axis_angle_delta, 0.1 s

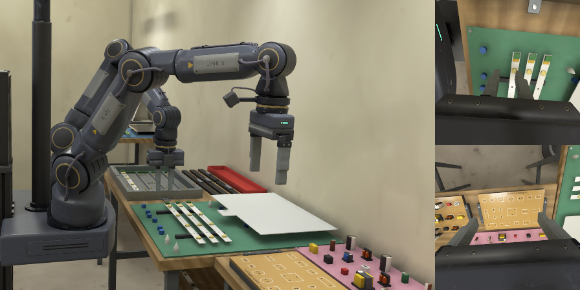R 387 -618 258, 0 0 -100, 0 100 0, 110. L 341 3 74, 0 0 -100, 100 -1 0, 28. Base. Camera -70 -1522 465, 35 92 -15, 94 -35 6

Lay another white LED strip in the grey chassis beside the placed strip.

right position: 0.0 0.0 0.0
left position: 0.6 -5.4 -0.2; rotation: -0.97 -0.23 0.04 0.3
base: 0.0 0.0 0.0
